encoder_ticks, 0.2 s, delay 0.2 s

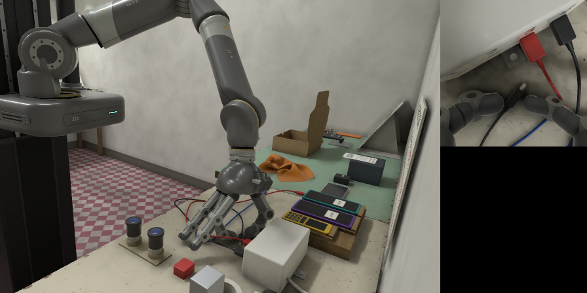R joints -45 57 -43 111 -121 -30 -68, 590 27 765, 14 -22 -96, -68 -73 7, 23, tips 0 -24 157, 30 123 158, 0 22 160, -30 125 157. Torso joints 753. Camera 751 -535 1146, -36 89 -28, 92 39 7
1532,2701,1560,3305,675,1708,1272,23,0,-24,157,30,123,158,0,22,160,-30,125,157,753

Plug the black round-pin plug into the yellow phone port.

1533,2702,1561,3305,675,1708,1272,12,0,-19,158,30,125,157,0,15,160,-30,125,157,753
